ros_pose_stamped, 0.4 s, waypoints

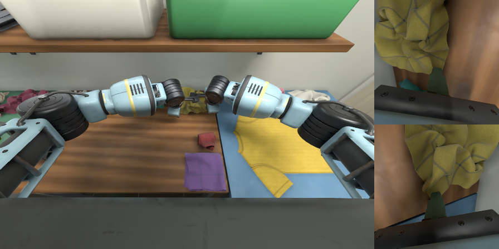R 646 -108 796, 43 0 -90, 89 14 42, 0. L 628 50 797, 43 0 -90, -89 17 -42, 0. Base. Head 0 54. Camera 196 0 1272, 58 0 -81, 0 -100 0
right_pose: {position: {x: 0.6464, y: -0.1078, z: 0.7964}, orientation: {x: 0.639, y: 0.737, z: 0.143, w: 0.166}}
right_gripper: {position: 0.0000}
left_pose: {position: {x: 0.6279, y: 0.0503, z: 0.7966}, orientation: {x: -0.629, y: 0.746, z: -0.141, w: 0.169}}
left_gripper: {position: 0.0000}
base: {forward: 0.0000, left: 0.0000, turn_left: 0.000}
head: {pan: 0.002, tilt: 0.949}

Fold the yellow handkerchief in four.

right_pose: {position: {x: 0.6016, y: -0.1084, z: 0.7954}, orientation: {x: 0.640, y: 0.737, z: 0.141, w: 0.165}}
right_gripper: {position: 0.0001}
left_pose: {position: {x: 0.5965, y: 0.0626, z: 0.7947}, orientation: {x: -0.629, y: 0.746, z: -0.138, w: 0.169}}
head: {pan: 0.001, tilt: 0.948}
